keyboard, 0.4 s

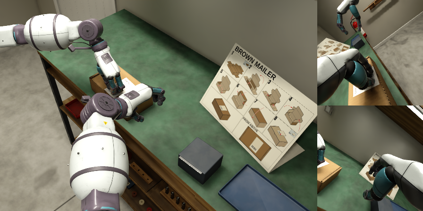R -42 817 747, 31 91 28, 66 -42 63, 63, tips 21 16 153, 30 99 155, 6 100 155. L -203 928 966, 3 100 1, -65 1 76, 16, tips 22 -40 153, 30 -76 155, 6 -77 154. Base. Camera 1866, -1 73 68, 100 1 0

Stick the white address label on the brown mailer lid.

R> x1 L> r18 z4 thumb 2 0 0
